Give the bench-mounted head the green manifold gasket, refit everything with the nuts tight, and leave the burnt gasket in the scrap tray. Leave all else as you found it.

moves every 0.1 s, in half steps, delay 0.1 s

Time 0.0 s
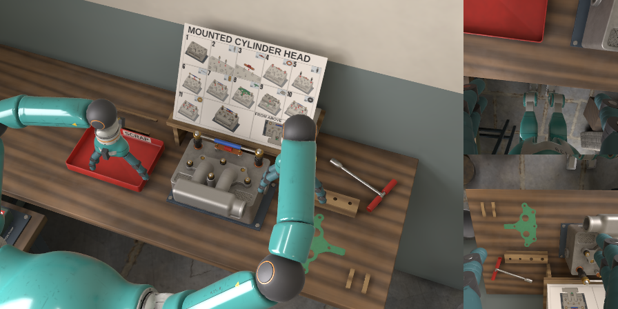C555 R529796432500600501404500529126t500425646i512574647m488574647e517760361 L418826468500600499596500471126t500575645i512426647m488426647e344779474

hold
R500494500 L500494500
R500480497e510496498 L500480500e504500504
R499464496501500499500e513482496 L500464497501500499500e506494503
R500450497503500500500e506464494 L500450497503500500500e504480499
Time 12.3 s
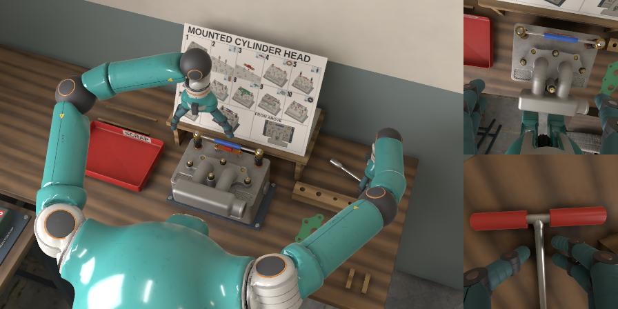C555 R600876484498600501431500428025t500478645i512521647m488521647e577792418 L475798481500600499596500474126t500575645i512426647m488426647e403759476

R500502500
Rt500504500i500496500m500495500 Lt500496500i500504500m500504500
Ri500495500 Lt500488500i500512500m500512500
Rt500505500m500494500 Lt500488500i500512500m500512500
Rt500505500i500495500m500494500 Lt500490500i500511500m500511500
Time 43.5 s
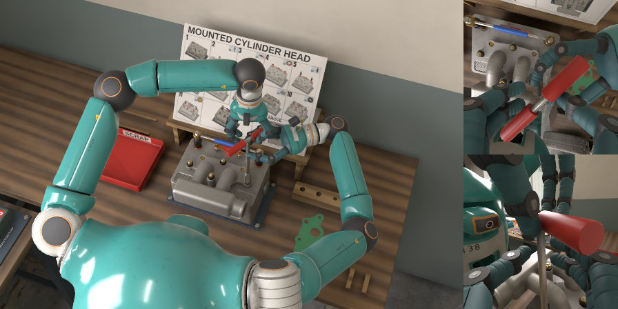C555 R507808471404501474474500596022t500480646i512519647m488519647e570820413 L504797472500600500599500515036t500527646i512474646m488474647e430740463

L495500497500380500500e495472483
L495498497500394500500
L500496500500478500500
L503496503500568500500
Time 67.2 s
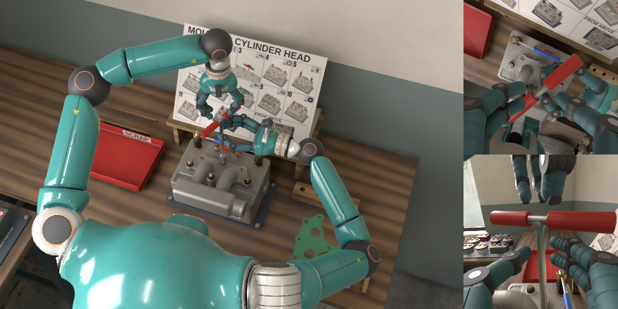C555 R490808487405500532532500595022t500480646i512519647m488519647e572829402 L487790488500600500598500478036t500527645i512474647m488474647e416744469

L504526499500572500500
L502546499500518500500
L496538501500454500500
L494512502502404499500
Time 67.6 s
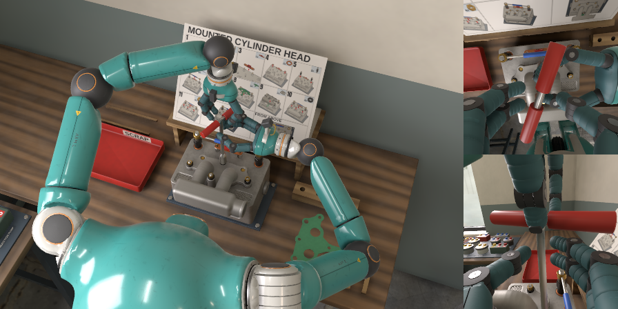C555 R490808487405500532532500595022t500480646i512519647m488519647e572829402 L487797488500600500593500462036t500527645i512474647m488474647e415747471

L494500500500384500500
L494500500500380500500
L494498500500378500500e495474489
L495498497500378500500
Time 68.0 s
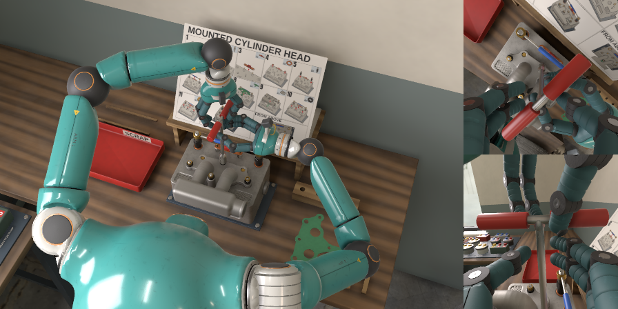C555 R490808487405500532532500595022t500480646i512519647m488519647e572829402 L486797488500600500582500557036t500527645i512474647m488474647e414743469

L496500495500378500500
L496498495502380499500
L496500495502378499500
L498500494499378498500
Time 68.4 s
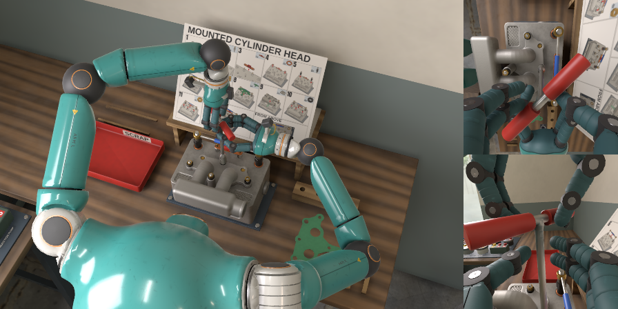C555 R490808487405500532532500595022t500480646i512519647m488519647e572829402 L485797487500600500518500598036t500527645i512474647m488474647e413738466

L500500494499378498500e503472482
L502500493500380500500
L504500493500380500500
L505500495500378500500t500500501
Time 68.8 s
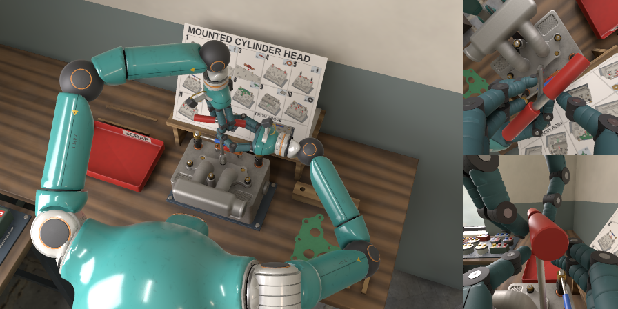C555 R490808487405500532532500595022t500480646i512519647m488519647e572829402 L486797486500600500426500567036t500527645i512474647m488474647e415732463

L506500498500378500500
L504500499500394500500
L500498500500478500500
L496494501500570500500
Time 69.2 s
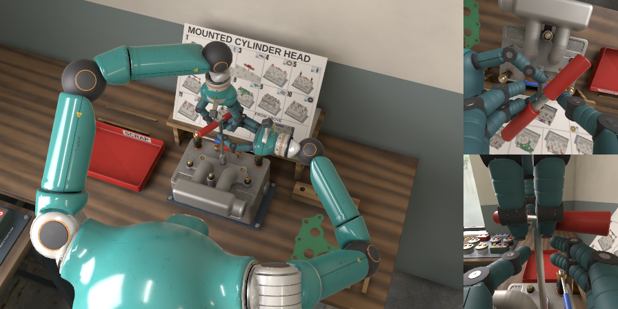C555 R490808487405500532532500595022t500480646i512519647m488519647e572829402 L486797485500600500403500525037t500528646i512474647m488474647e417729460

L495480504500614500500t500500499
L495468505500620500500e490510509
L497468505500620500500
L497480505498620501500
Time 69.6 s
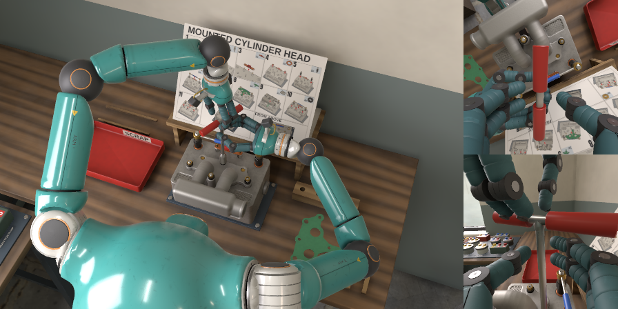C555 R490808487405500532532500595022t500480646i512519647m488519647e572829402 L485791486500600500456500590037t500527645i512474647m488474647e414732462

L498492507498620501500
L500498506500622500500
L502498506502620499500
L504500505500620500500
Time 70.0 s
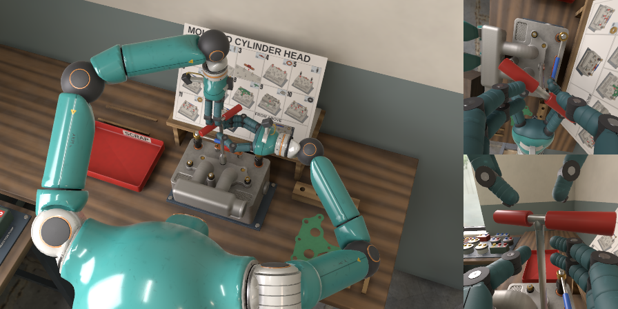C555 R490808487405500532532500595022t500480646i512519647m488519647e572829402 L485790488500600500543500591037t500528645i512474647m488474647e413737466

L505500503501622502500e507518509
L505502503501622502500
L507500502500620500500
L507502502500620500500
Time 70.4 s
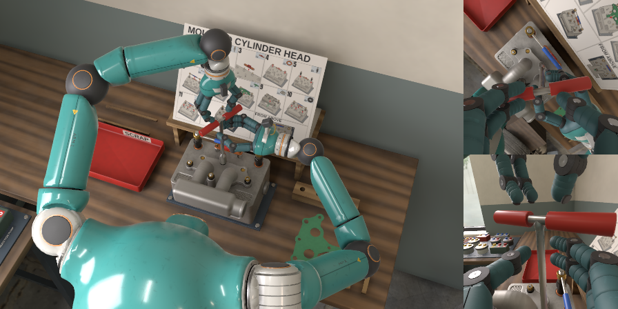C555 R490808487405500532532500595022t500480646i512519647m488519647e572829402 L486790488500600500597500523037t500528645i512474647m488474647e415742468

L506500500500622500500
L506500498500614500500
L504500499500572500500
hold
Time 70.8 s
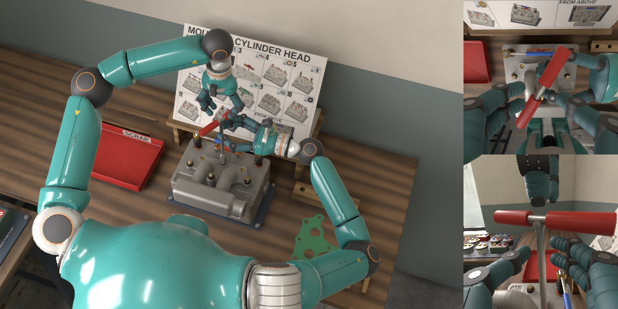C555 R490808487405500532532500595022t500480646i512519647m488519647e572829402 L488790488500600500587500450037t500528645i512474647m488474647e416746470

L499500498500504500500e499492496
hold
L500498500
L501506502
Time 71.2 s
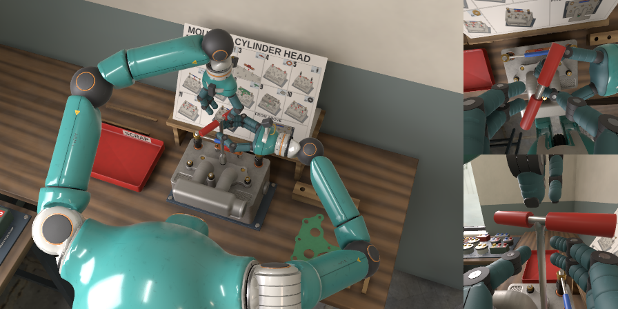C555 R490808487405500532532500595022t500480646i512519647m488519647e571829402 L487790488500600500586500449037t500528645i512474647m488474647e416745469

L501526502
L499546502500492500500
L496536501500450500500
L494512502500404500500
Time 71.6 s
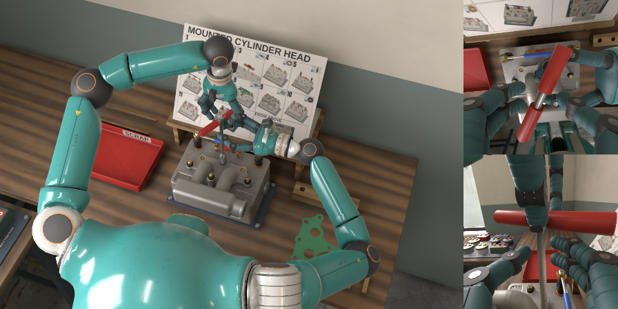C555 R490808487405500532532500595022t500480646i512519647m488519647e571829402 L487797489500600500593500462037t500528645i512474647m488474647e415747471

L494498500500384500500
L494500500500380500500
L496500499500380500500
L495500497500378500500t500499500e495474489
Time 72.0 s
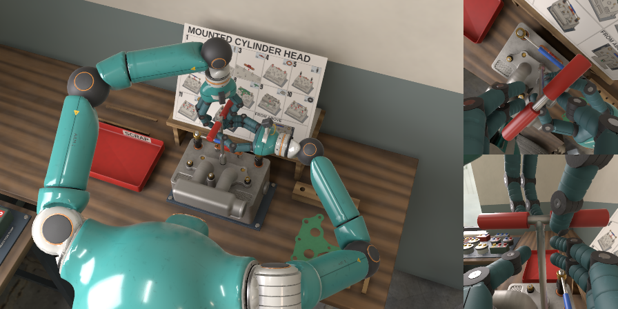C555 R490808487405500532532500595022t500480646i512519647m488519647e571829402 L486797488500600500582500557037t500528645i512474647m488474647e414744469

L495500495500378500500
L496500495502378499500
L498498494502380499500
L498500494500380500500
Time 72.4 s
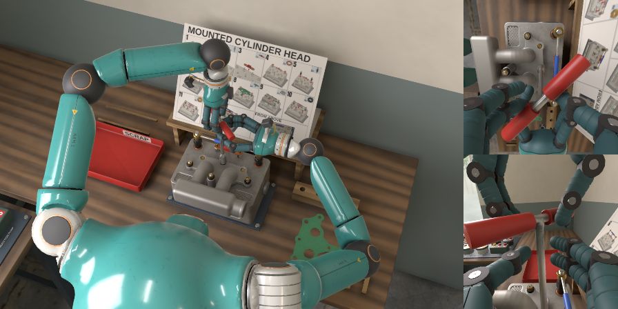C555 R490808487405500532532500595022t500480646i512519647m488519647e572829402 L485797487500600500518500598037t500527645i512474647m488474647e413739467

L500500494499378498500
L502500493499378498500e507470481
L503500495500380500500
L505498495500380500500
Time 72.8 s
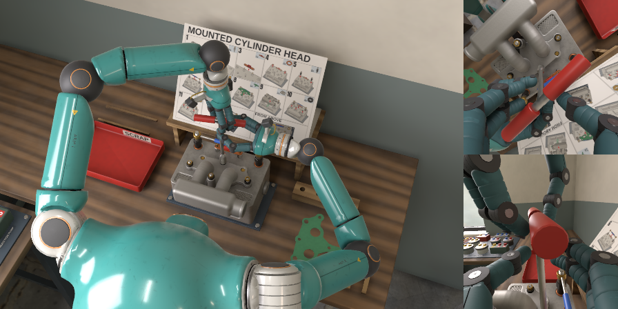C555 R490808487405500532532500595022t500480646i512519647m488519647e572829402 L485797486500600500434500575037t500527645i512474647m488474647e414733463

L505500496500380500500
L506500498500394500500
L500498500500478500500
L496492501500570500500
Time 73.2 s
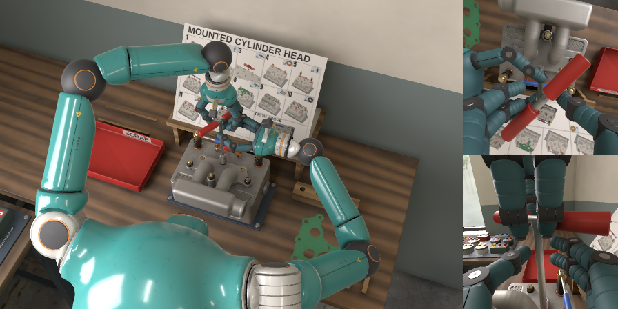C555 R490808487405500532532500595022t500480646i512519647m488519647e572829402 L486797486500600500403500525036t500527645i512474647m488474647e416729460

L493480504500612500500
L495468505500620500500
L497470505500622500500
L497480505500622500500e499514511
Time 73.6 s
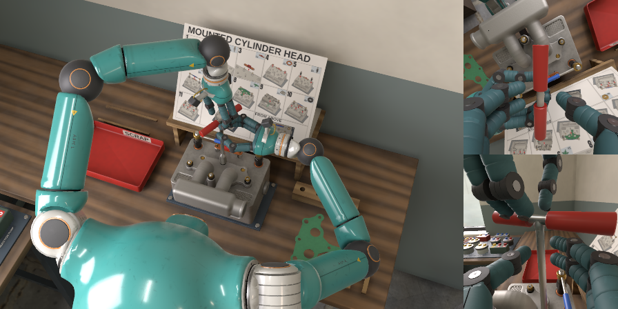C555 R490808487405500532532500595022t500480646i512519647m488519647e572829402 L485792486500600500456500590036t500527645i512474647m488474647e414733464

L500490506501620502500
L500496506501620502500
L502502506500622500500
L504500505500622500500
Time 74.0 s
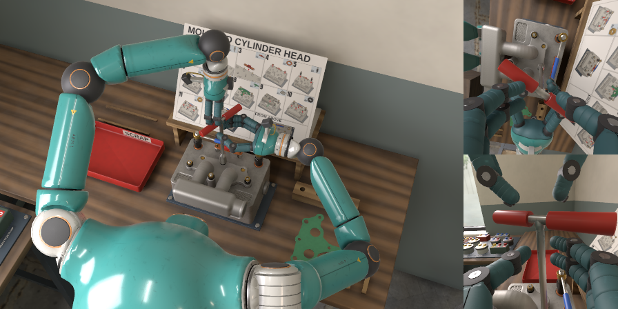C555 R490808487405500532532500595022t500480646i512519647m488519647e572829402 L485790488500600500543500590036t500527645i512474647m488474647e414738466

L504500505500620500500
L505500503501622502500
L507502502501620502500e508514506
L506500500500620500500
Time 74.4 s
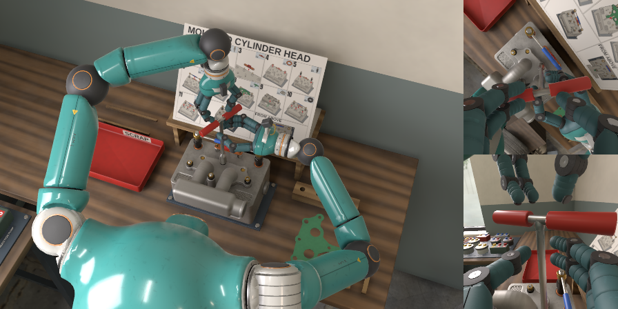C555 R490808487405500532532500595022t500480646i512519647m488519647e572829402 L486790489500600500597500523036t500527645i512474647m488474647e415742469

L506500500500622500500
L506502498500614500500
L504526499500572500500
L500548500500518500500
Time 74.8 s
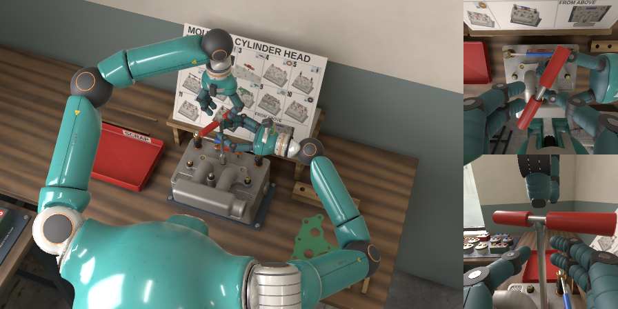C555 R490808487405500532532500595022t500480646i512519647m488519647e572829402 L487794488500600500586500450036t500527645i512474647m488474647e416747471

L498536501500454500500
L494512502500404500500
L494500500500382500500e493478491
L494500500500380500500
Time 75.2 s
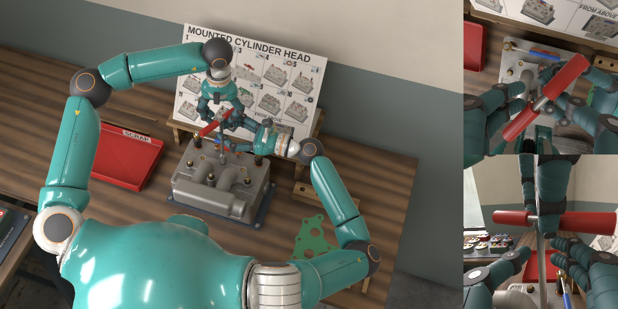C555 R490808487405500532532500595022t500480646i512519647m488519647e572829402 L486797488500600500600500505036t500527645i512474647m488474647e414746471

L496500499500380500500
L495500497500380500500
L495500495500378500500
L496500495500380500500e496474487
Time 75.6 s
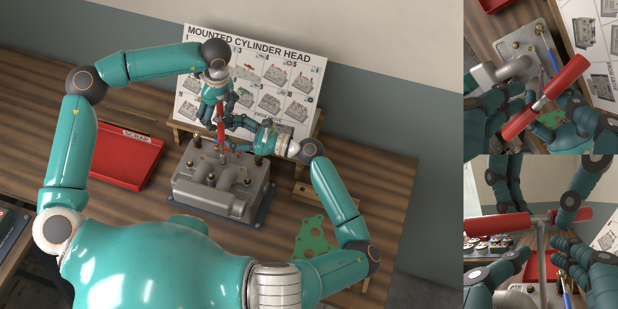C555 R490808487405500532532500595022t500480646i512519647m488519647e572829402 L485797488500600500559500581036t500527645i512474647m488474647e413742469

L498500494500380500500
L498498494500378500500
L500500494500378500500
L501500496502380499500
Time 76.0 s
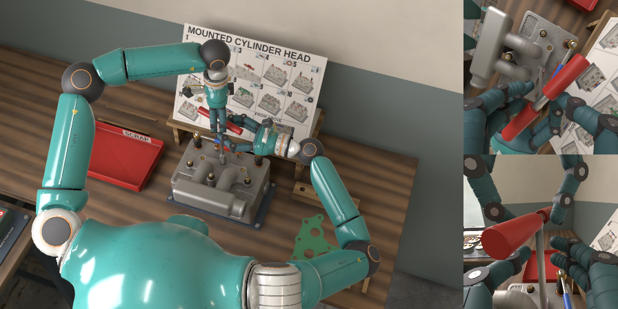C555 R490808487405500532532500595022t500480646i512519647m488519647e572829402 L485797487500600500473500596036t500527645i512474647m488474647e413737466

L503500495502380499500
L505500495499378498500
L505500496499378498500e514470477
L506500498500388500500
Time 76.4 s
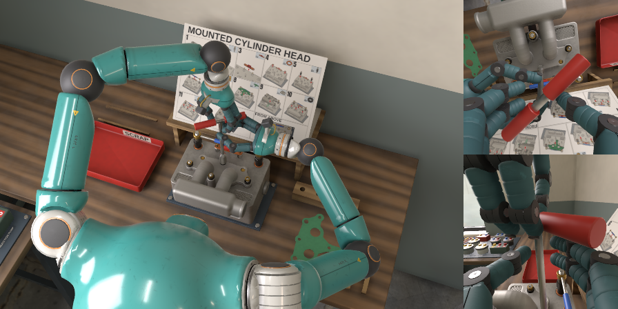C555 R490808487405500532532500595022t500480646i512519647m488519647e572829402 L486797486500600500408500539036t500527645i512474647m488474647e415731462

L504498499500428500500
hold
L498500501500496500500
hold
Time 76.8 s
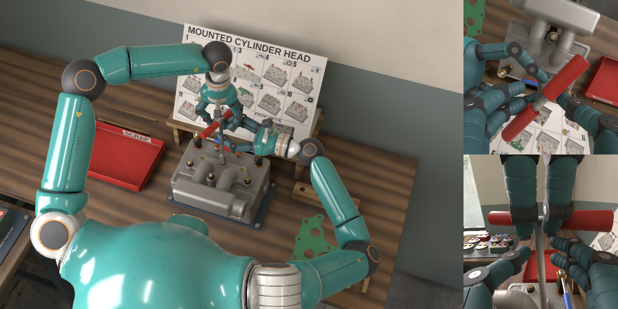C555 R490808487405500532532500595022t500480646i512519647m488519647e572829402 L487797486500600500400500508036t500527645i512474647m488474647e416729460

hold
L498498501500550500500
L496494501500600500500
L495480504500620500500
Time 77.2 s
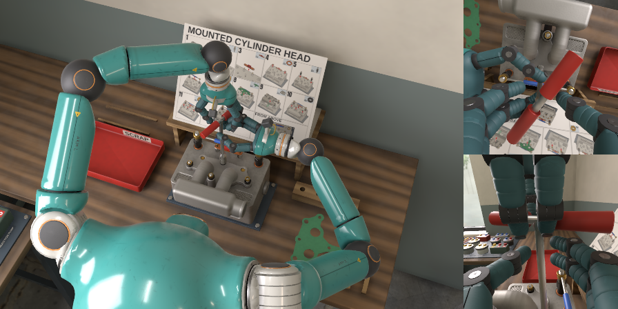C555 R490808487405500532532500595022t500480646i512519647m488519647e572829402 L486797486500600500409500542036t500527645i512474647m488474647e415731462

L495468504500622500500
L497468505500622500500
L498480507501620502500
L500490506501620502500
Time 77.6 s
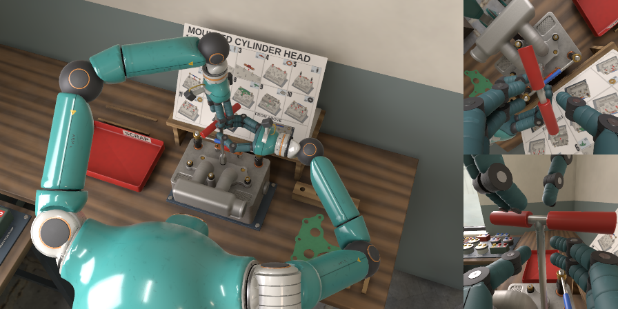C555 R490808487405500532532500595022t500480646i512519647m488519647e572829402 L485791487500600500477500597036t500527645i512474647m488474647e413735465

L502498506500622500500
L502500506500622500500e501518510
L502500506500620500500
L505500503500622500500
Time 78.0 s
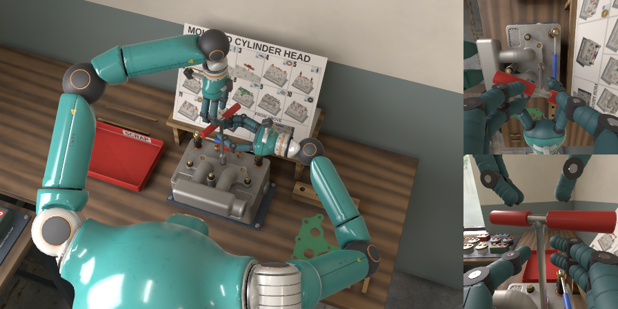C555 R490808487405500532532500595022t500480646i512519647m488519647e572829402 L485790488500600500562500579036t500527645i512474647m488474647e414740467

L505502503501620502500
L507500502501620502500
L507500502500622500500
L506500500500622500500
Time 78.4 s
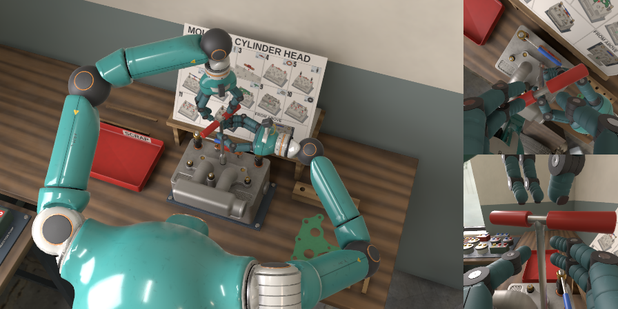C555 R490808487405500532532500595022t500480646i512519647m488519647e572829402 L487790489500600500600500500036t500527645i512474647m488474647e415744469

L506504498500612500500e505512505
L503526497500572500500
L500546500500520500500
L497536503500454500500
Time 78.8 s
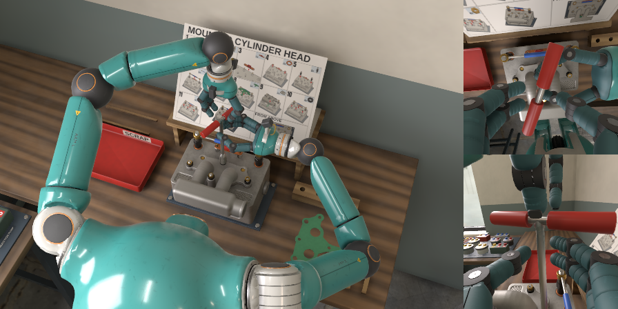C555 R490808487405500532532500595022t500480646i512519647m488519647e572829402 L487796488500600500587500450036t500527645i512474647m488474647e415748471

L496512501500404500500
L496500499500384500500
L494500500500380500500
L493500498500380500500
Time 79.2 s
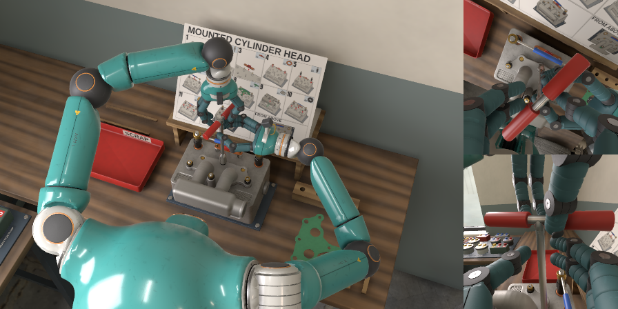C555 R490808487405500532532500595022t500480646i512519647m488519647e572829402 L486797488500600500596501526036t500527645i512474647m488474647e414746471

L493500498502378499500e493474490
L495500495500380500500
L496498495499378498500
L498500494499378498500
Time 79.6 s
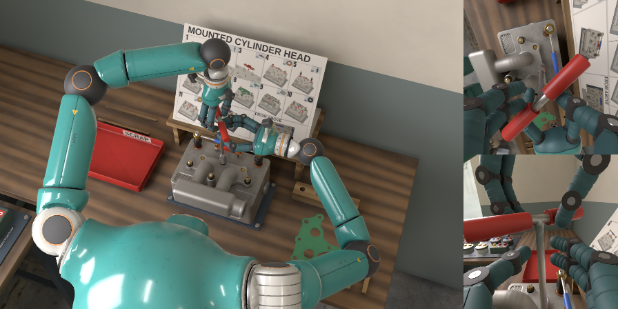C555 R490808487405500532532500595022t500480646i512519647m488519647e572829402 L485797488500600500539500592036t500527645i512474647m488474647e413742468

L498500494500378500500
L500500494500378500500
L503500495500380500500e507470481
L505500495500378500500
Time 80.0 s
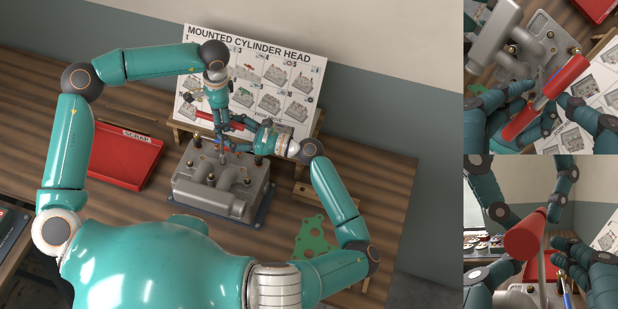C555 R490808487405500532532500595022t500480646i512519647m488519647e572829402 L485797486500600500452500588036t500527645i512474647m488474647e413736465

L505498495500380500500
L503500497500380500500
L504500499500394500500
L502498499500478500500
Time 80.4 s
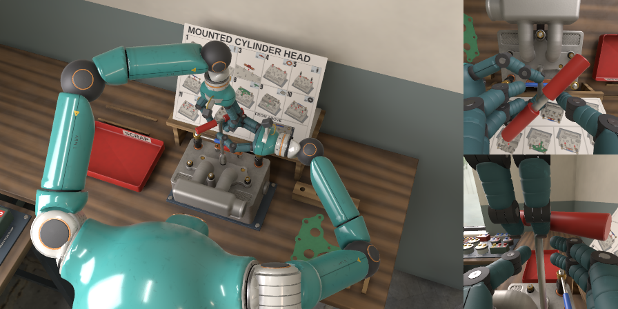C555 R490808487405500532532500595022t500480646i512519647m488519647e572829402 L486797486500600500402500522036t500527645i512474647m488474647e416731462

L498494501500568500500
L495480504500612500500
L495468504500620500500
L495470505500622500500
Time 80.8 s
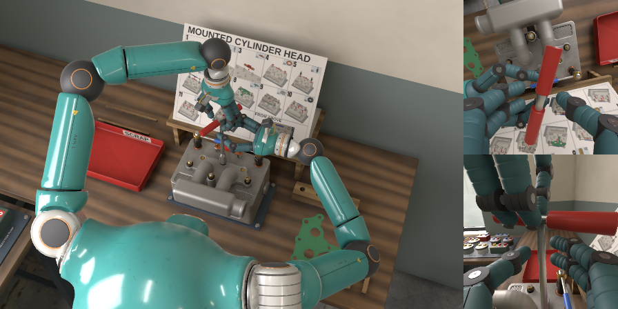C555 R489808487405500532532500595022t500480646i512519647m488519647e572829402 L486793486500600500437500578036t500527645i512474647m488474647e414734464

L497480505500622500500
L500490506501620502500e503516510
L500496506501622502500e502514508
L502500506500622500500
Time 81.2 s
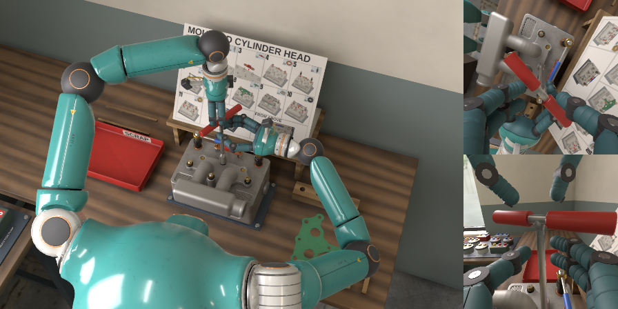C555 R490808487405500532532500595022t500480646i512519647m488519647e572829402 L485790487500600500522500598036t500527645i512474647m488474647e414738466

L504500505500620500500
L504502505501620502500
L505500503501622502500
L507500502500620500500
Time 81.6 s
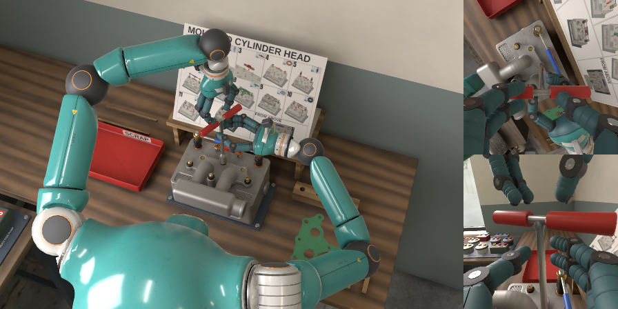C555 R490808487405500532532500595022t500480646i512519647m488519647e572829402 L486790488500600500590500544036t500527645i512474647m488474647e415743469

L506500500500620500500
L504500501500620500500
L506500498500612500500
L504500499500572500500
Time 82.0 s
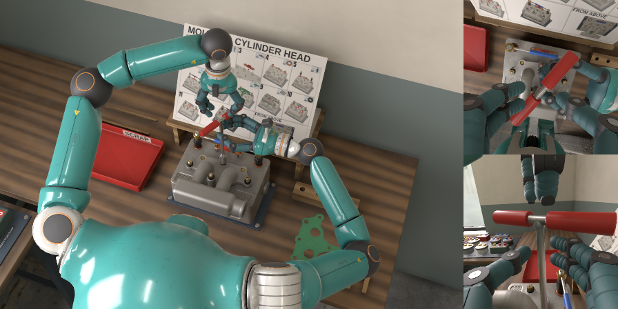C555 R490808487405500532532500595022t500480646i512519647m488519647e572829402 L487790488500600500591500459036t500527645i512474647m488474647e416747471

L502500499501526502500
Le501492496
L500500500500500500500
hold
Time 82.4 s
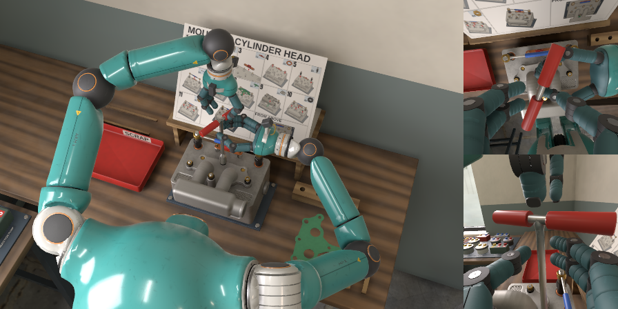C555 R490808487405500532532500595022t500480646i512519647m488519647e572829402 L487790488500600500586500449036t500527645i512474647m488474647e416746470

L500506500
L500526500
L501546502500492500500
L497536503500450500500
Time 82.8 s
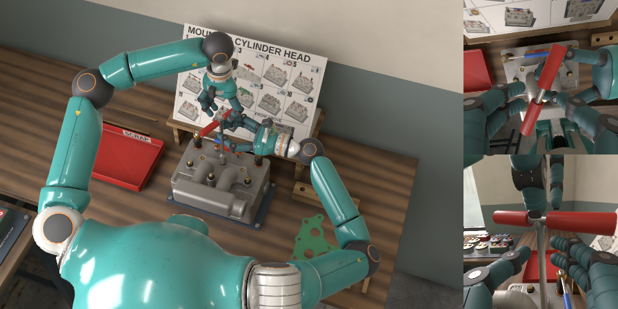C555 R490808487405500532532500595022t500480646i512519647m488519647e572829402 L487796488500600500587500451036t500527645i512474647m488474647e416749471

L494512502500406500500
L494500500500382500500
L496500499500380500500
L495500497499380498500
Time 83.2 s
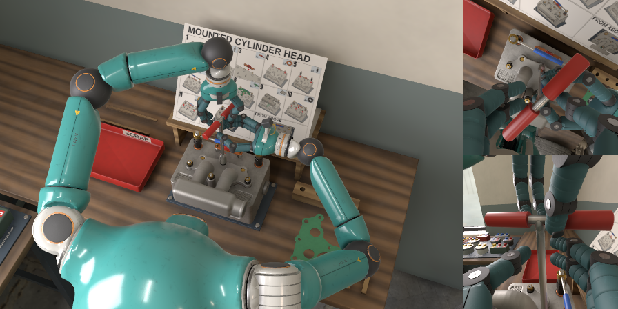C555 R490808487405500532532500595022t500480646i512519647m488519647e572829402 L486797489500600500597501526036t500527645i512474647m488474647e414747471

L493500498500378500500e491476490
L495500497500378500500
L498498494502380499500
L498500492500378500500
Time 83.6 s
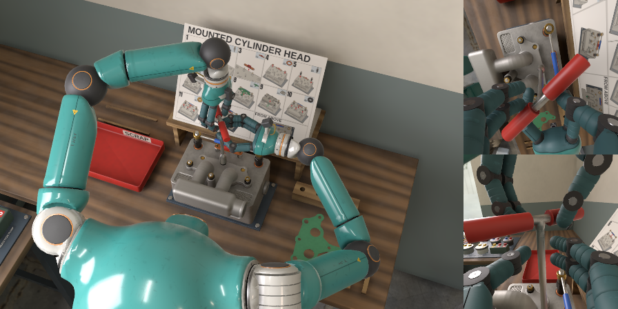C555 R490808487405500532532500595022t500480646i512519647m488519647e572829402 L485797488500600500539500592036t500527645i512474647m488474647e413742469

L498500494500378500500
L498500494500378500500
L502500493500378500500
L503498495500380500500e507470481
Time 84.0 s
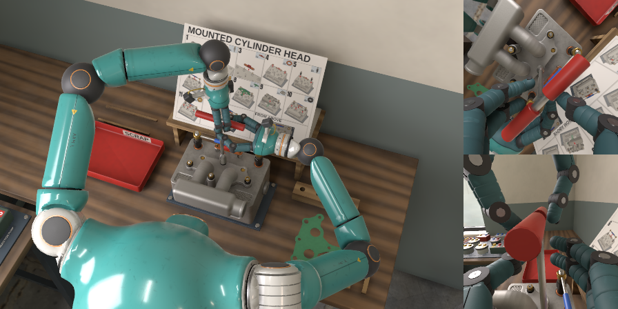C555 R490808487405500532532500595022t500480646i512519647m488519647e572829402 L485797486500600500452500588036t500527645i512474647m488474647e413738466

L505500496500380500500
L505500496500380500500
L504500499500394500500
L500498500502478499500
